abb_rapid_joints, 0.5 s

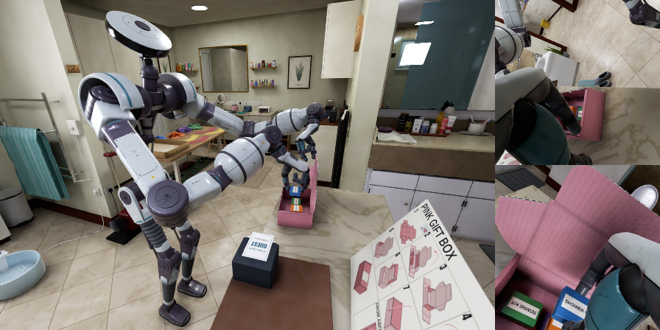R joints 67 23 -61 104 27 -89 56, 712 37 130, -1 -1 -100, 100 9 -1, 22, tips 22 29 153, 22 88 154, 9 56 79. L joints 58 38 -21 79 93 -103 -114, 736 308 179, 38 -30 -87, 63 78 0, 17, tips 21 -32 153, 23 -84 155, 9 -54 93. Torso joints 538. Base. Camera 835 -812 585, -34 86 -38, 93 36 -3
T_ROB_R: MoveAbsJ [66.9,23.0,-60.5,103.5,26.9,-89.1,56.4], vmax, fine, tool0;
T_ROB_R: g_MoveTo 21.9;
T_ROB_R: Set_thumb [21.9,29.4,152.8];
T_ROB_R: Set_index [22.2,87.8,154.3];
T_ROB_R: Set_middle [8.7,55.6,78.9];
T_ROB_L: MoveAbsJ [58.3,38.4,-21.2,78.8,92.9,-102.6,-114.1], vmax, fine, tool0;
T_ROB_L: g_MoveTo 16.9;
T_ROB_L: Set_thumb [21.4,-31.6,153.4];
T_ROB_L: Set_index [23.2,-83.7,154.6];
T_ROB_L: Set_middle [8.8,-54.1,92.7];
Set_torso [537.7];
Set_base [0.0,0.0,0.0];

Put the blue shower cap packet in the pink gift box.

T_ROB_R: MoveAbsJ [66.6,17.3,-63.4,99.0,24.0,-87.4,57.1], vmax, fine, tool0;
T_ROB_R: g_MoveTo 6.3;
T_ROB_R: Set_thumb [24.5,52.5,146.8];
T_ROB_R: Set_index [25.4,64.8,148.3];
T_ROB_R: Set_middle [8.8,54.8,79.4];
T_ROB_L: MoveAbsJ [58.3,38.4,-21.1,78.9,92.9,-102.6,-114.0], vmax, fine, tool0;
T_ROB_L: g_MoveTo 17.4;
T_ROB_L: Set_thumb [21.6,-31.2,153.4];
T_ROB_L: Set_index [23.1,-83.1,154.6];
T_ROB_L: Set_middle [8.8,-54.3,93.1];
Set_base [-0.1,0.2,0.0];
